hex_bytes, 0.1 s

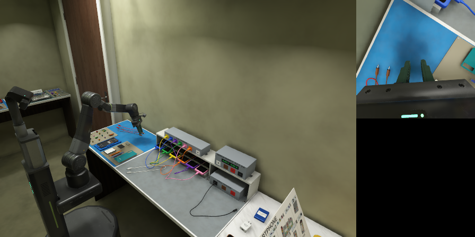R -309 911 1650, 27 96 -5, -16 0 -99, 24. Base. Camera 1013, 0 43 90, 100 -1 0

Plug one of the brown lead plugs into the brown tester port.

75B7088467CE7FB8B5C8C800800800
